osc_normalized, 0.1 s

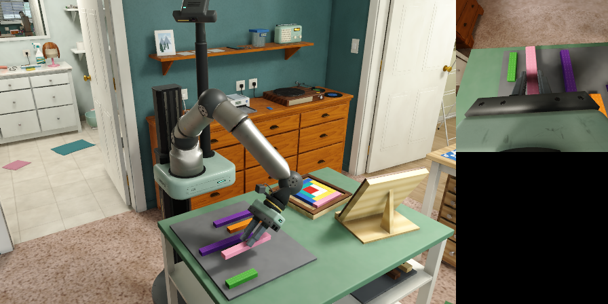R 623 -71 87, 3 -76 -65, -100 -5 0, 23. Base. Camera 1396 -595 783, -79 47 -40, 52 86 -2

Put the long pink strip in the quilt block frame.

[-0.049, 0.131, 0.029, 0.002, -0.001, 0.101, 0.78, 0.000, 0.000, 0.000]
